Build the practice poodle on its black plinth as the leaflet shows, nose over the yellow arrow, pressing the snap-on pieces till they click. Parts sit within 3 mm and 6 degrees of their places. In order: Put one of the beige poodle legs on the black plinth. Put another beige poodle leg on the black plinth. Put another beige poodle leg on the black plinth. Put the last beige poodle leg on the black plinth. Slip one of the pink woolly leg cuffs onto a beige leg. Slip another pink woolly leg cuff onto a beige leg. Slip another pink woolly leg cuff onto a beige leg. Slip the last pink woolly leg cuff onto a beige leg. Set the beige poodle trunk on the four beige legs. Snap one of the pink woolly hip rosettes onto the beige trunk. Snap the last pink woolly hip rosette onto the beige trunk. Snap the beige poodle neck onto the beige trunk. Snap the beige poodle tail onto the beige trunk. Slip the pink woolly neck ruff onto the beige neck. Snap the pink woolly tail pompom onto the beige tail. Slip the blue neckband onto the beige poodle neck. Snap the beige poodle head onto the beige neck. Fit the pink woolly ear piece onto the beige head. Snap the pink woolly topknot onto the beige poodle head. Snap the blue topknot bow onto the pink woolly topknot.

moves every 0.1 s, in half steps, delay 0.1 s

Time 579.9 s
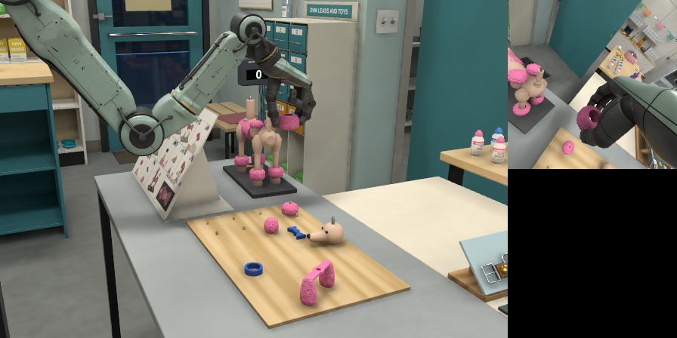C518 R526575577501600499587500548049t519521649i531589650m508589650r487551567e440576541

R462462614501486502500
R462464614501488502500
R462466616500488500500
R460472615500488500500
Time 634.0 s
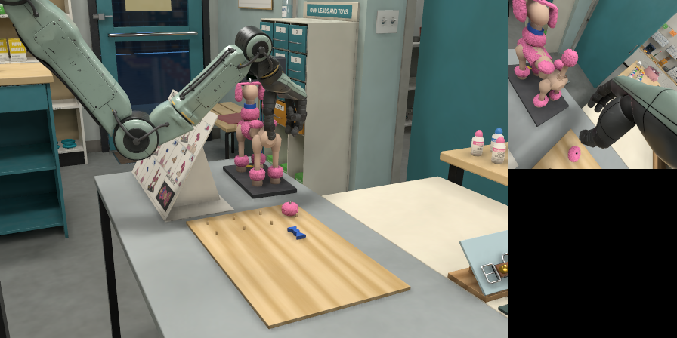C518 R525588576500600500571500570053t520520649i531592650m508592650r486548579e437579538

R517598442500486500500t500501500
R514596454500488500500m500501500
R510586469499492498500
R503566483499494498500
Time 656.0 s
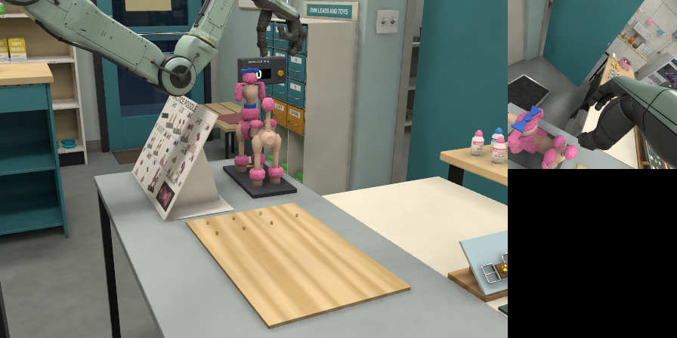C518 R523538624499600502593500536064t519514649i531597650m509598650r486548580e454549577

hold
hold
hold
hold
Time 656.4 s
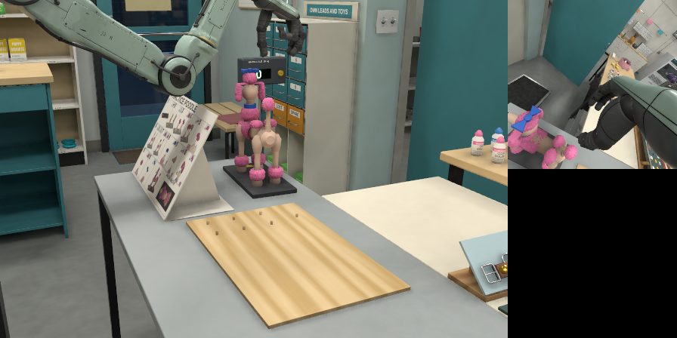C518 R523538624499600502593500536064t519514649i531597650m509598650r486548580e454549577

done
